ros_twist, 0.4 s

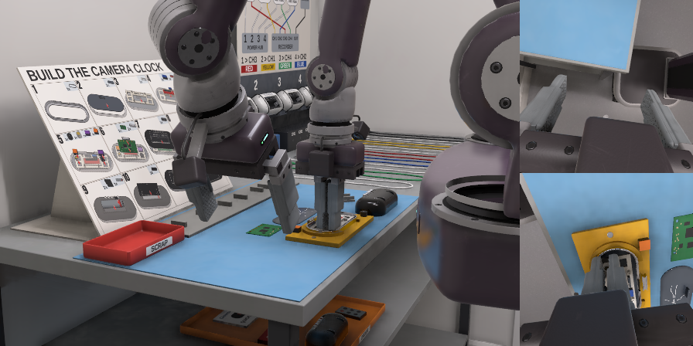R 322 -228 811, 0 0 -100, 99 -12 0, 8. L 336 77 900, -5 -50 -87, -99 11 -1, 94. Base. Camera 71 734 1089, 35 -92 -20, -93 -35 0

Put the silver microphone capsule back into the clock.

right_twist: {linear: {x: 0.001, y: -0.001, z: 0.007}, angular: {x: 0.00, y: 0.00, z: 0.00}}
right_gripper: {position: 0.023}
left_twist: {linear: {x: 0.000, y: 0.000, z: 0.000}, angular: {x: 0.00, y: 0.00, z: 0.00}}
left_gripper: {position: 0.094}
cmd_vel: {linear: {x: 0.000, y: 0.000}, angular: {z: 0.000}}
